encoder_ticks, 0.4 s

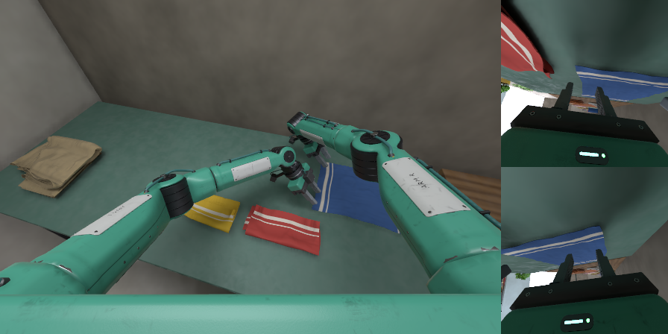R joints 74 9 -111 30 72 -100 -39, 707 -326 859, -32 -64 -69, 90 -44 0, 45. L joints 56 -3 -79 59 97 -60 111, 530 -243 859, -31 -65 -70, 90 -44 1, 45. Torso joints 718. Base. Head 0 50. Camera 131 -1 1505, 64 0 -77, 0 -100 0
2887,2151,790,2389,2872,907,1608,45,2687,2008,1153,2722,3147,1364,3311,45,718,0,0,2048,2047,2617

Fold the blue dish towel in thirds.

2866,2134,775,2370,2842,943,1574,45,2661,1996,1150,2707,3122,1417,3341,45,718,0,0,2048,2047,2618
